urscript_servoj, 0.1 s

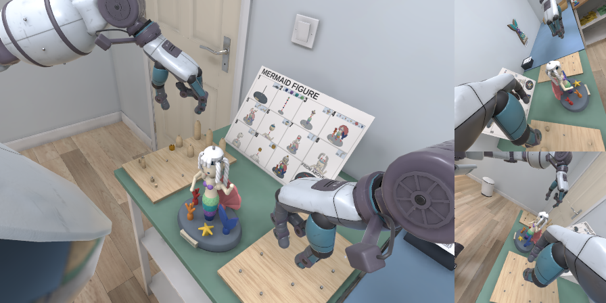R joints 146 56 -91 131 111 -59 -5, 520 -62 222, 0 -2 -100, 19 98 -2, 7, tips 21 38 153, 23 78 155, 8 54 93. L joints 136 84 -76 120 108 -71 -21, 600 359 264, 14 6 -99, -55 84 -3, 45, tips 21 -11 153, 22 -99 149, 9 -54 92. Torso joints 294. Camera 239 -167 609, 57 56 -60, 74 -67 8
servoj([2.5422, 0.9860, -1.5928, 2.2826, 1.9456, -1.0255, -0.0849]) # right
rq_move(239) # right
set_thumb([0.021, 0.038, 0.153]) # right
set_index([0.023, 0.078, 0.155]) # right
set_middle([0.008, 0.054, 0.093]) # right
servoj([2.3708, 1.4650, -1.3312, 2.0937, 1.8922, -1.2342, -0.3661]) # left
rq_move(159) # left
set_thumb([0.021, -0.011, 0.153]) # left
set_index([0.022, -0.099, 0.149]) # left
set_middle([0.009, -0.054, 0.092]) # left
set_torso([0.294])

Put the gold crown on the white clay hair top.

servoj([2.5424, 0.9853, -1.5931, 2.2821, 1.9455, -1.0264, -0.0847]) # right
set_thumb([0.022, 0.038, 0.153]) # right
set_index([0.023, 0.079, 0.155]) # right
servoj([2.3356, 1.5221, -1.3415, 2.1384, 1.7014, -1.1914, -0.0914]) # left
rq_move(187) # left
set_thumb([0.023, -0.022, 0.136]) # left
set_index([0.025, -0.090, 0.135]) # left
